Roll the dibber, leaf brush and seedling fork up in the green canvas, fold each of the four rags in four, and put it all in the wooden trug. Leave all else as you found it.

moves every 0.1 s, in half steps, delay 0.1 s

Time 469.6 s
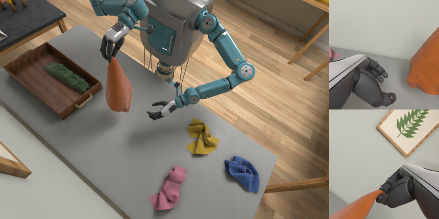C561 R461635376471587460448450430000t514538625i521548625m504545625e440634460 L508709363424558529536500593040t515480624i521425625m504426625e618663397

hold
hold
hold
hold
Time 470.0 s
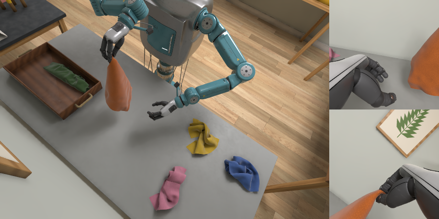C561 R461635376471587460448450430000t514538625i521548625m504545625e440634460 L508709363424558529536500593040t515480624i521425625m504426625e618663397

hold
hold
R500500500499494506500
R501500502498488511500
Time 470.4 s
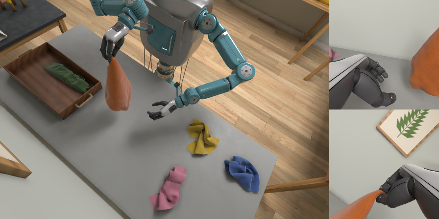C561 R461634376471587459449450430000t514538625i521548625m504545625e440634460 L508710363424558529536500593040t515480624i521425625m504426625e618663397

R501498502500486513500
R500498500500486513500
R500498500498484514500
R500500503499482516500
